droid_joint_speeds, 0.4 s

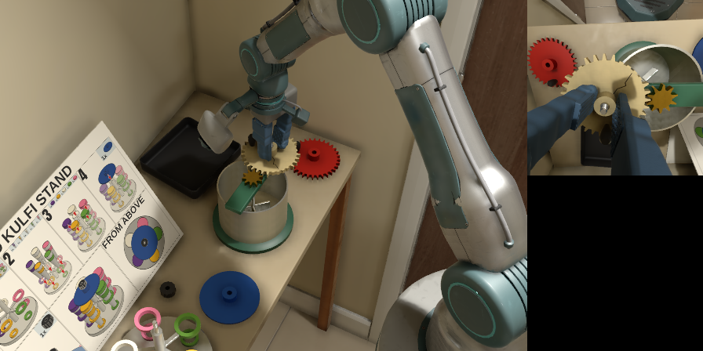R joints 14 39 103 0 38 -9, 568 -131 156, 0 0 -100, 8 100 0, 24. Torso joints 256. Camera -70 607 1234, 43 -49 -76, -75 -66 0

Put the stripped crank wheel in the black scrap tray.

[0.00, -0.12, -0.02, 0.00, 0.14, 0.00, 1.00, 0.000]
